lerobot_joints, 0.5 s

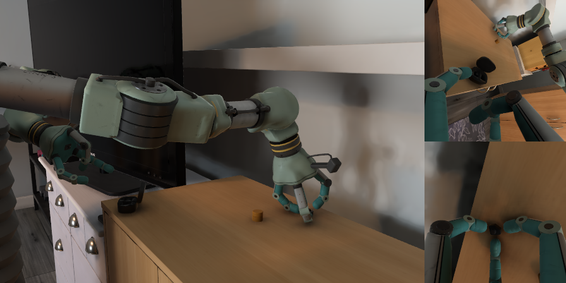R joints 74 26 -68 39 -142 81 0, 736 -346 890, 35 -7 -93, -92 18 -36, 30, tips 0 -23 133, 20 12 132, -20 12 133. L joints 77 31 -118 144 4 -76 -67, 383 -45 984, 57 -75 -34, 20 -27 94, 72, tips 0 -29 102, 45 -26 146, -45 -26 146. Torso joints 393. Camera 142 -947 1215, 50 84 -20, 86 -52 -1
{"right_j1.pos": 73.8, "right_j2.pos": 26.2, "right_j3.pos": -67.6, "right_j4.pos": 39.4, "right_j5.pos": -141.9, "right_j6.pos": 80.8, "right_j7.pos": 0.1, "right_grip.pos": 21, "right_thumb_x.pos": 0.0, "right_thumb_y.pos": -23.3, "right_thumb_z.pos": 132.9, "right_index_x.pos": 19.7, "right_index_y.pos": 11.9, "right_index_z.pos": 132.3, "right_middle_x.pos": -20.0, "right_middle_y.pos": 11.6, "right_middle_z.pos": 132.7, "left_j1.pos": 76.9, "left_j2.pos": 30.7, "left_j3.pos": -118.0, "left_j4.pos": 144.3, "left_j5.pos": 3.7, "left_j6.pos": -76.5, "left_j7.pos": -67.3, "left_grip.pos": 51, "left_thumb_x.pos": 0.0, "left_thumb_y.pos": -28.7, "left_thumb_z.pos": 102.2, "left_index_x.pos": 45.0, "left_index_y.pos": -25.8, "left_index_z.pos": 146.4, "left_middle_x.pos": -45.0, "left_middle_y.pos": -26.0, "left_middle_z.pos": 146.4, "t1.pos": 393.2}

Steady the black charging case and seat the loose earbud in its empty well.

{"right_j1.pos": 73.8, "right_j2.pos": 26.2, "right_j3.pos": -67.6, "right_j4.pos": 39.4, "right_j5.pos": -141.9, "right_j6.pos": 80.8, "right_j7.pos": 0.1, "right_grip.pos": 10, "right_thumb_x.pos": 0.0, "right_thumb_y.pos": -15.0, "right_thumb_z.pos": 132.9, "right_index_x.pos": 12.8, "right_index_y.pos": 7.7, "right_index_z.pos": 132.4, "right_middle_x.pos": -11.8, "right_middle_y.pos": 7.3, "right_middle_z.pos": 132.8, "left_j1.pos": 76.9, "left_j2.pos": 30.7, "left_j3.pos": -118.0, "left_j4.pos": 144.3, "left_j5.pos": 3.7, "left_j6.pos": -76.5, "left_j7.pos": -67.3, "left_grip.pos": 51, "left_thumb_x.pos": 0.0, "left_thumb_y.pos": -28.6, "left_thumb_z.pos": 101.9, "left_index_x.pos": 45.0, "left_index_y.pos": -26.3, "left_index_z.pos": 147.2, "left_middle_x.pos": -45.0, "left_middle_y.pos": -26.5, "left_middle_z.pos": 147.2, "t1.pos": 393.2}
